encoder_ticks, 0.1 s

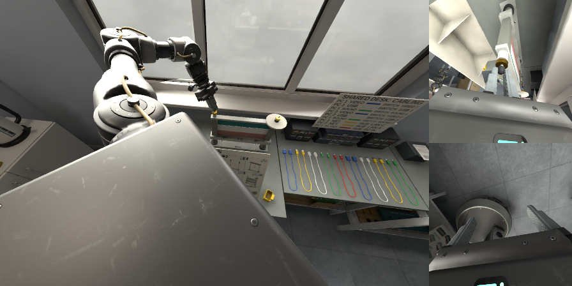R joints 14 48 -117 80 7 -31 149, 59 -402 654, 0 0 -100, -71 -71 0, 110. L joints 72 83 -86 92 -62 25 28, 417 524 1081, 15 -48 -86, 95 30 0, 14. Torso joints 927. Base. Head 55 57. Camera 89 57 1610, 32 45 -83, 82 -58 0
2206,2590,716,2959,2131,1694,3745,110,2865,2998,1073,3092,1337,2329,2368,14,927,0,0,2048,2672,2692

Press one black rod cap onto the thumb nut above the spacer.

2208,2591,717,2962,2126,1692,3747,110,2853,2987,1067,3084,1352,2325,2369,0,927,0,0,2048,2672,2692
